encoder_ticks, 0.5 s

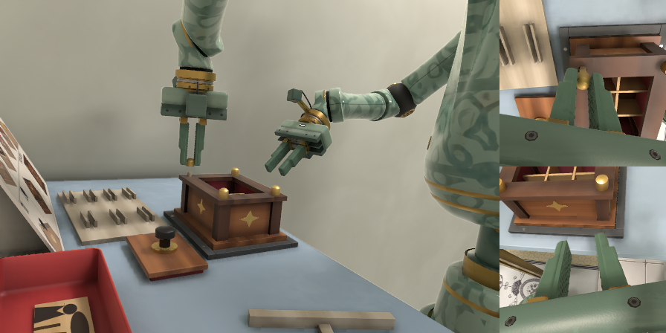R joints 52 27 -80 102 64 -41 6, 416 69 99, 20 76 -62, 97 -25 0, 26. L joints 87 38 -103 85 109 -85 28, 516 225 115, 0 0 -100, -71 -70 0, 13. Torso joints 376. Base. Camera 100 756 231, 48 -86 -18, -86 -50 9
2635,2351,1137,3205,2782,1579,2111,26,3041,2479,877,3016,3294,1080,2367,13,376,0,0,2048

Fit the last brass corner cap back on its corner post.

2635,2351,1137,3204,2783,1580,2110,26,3013,2468,878,2992,3269,1104,2351,0,376,0,0,2048
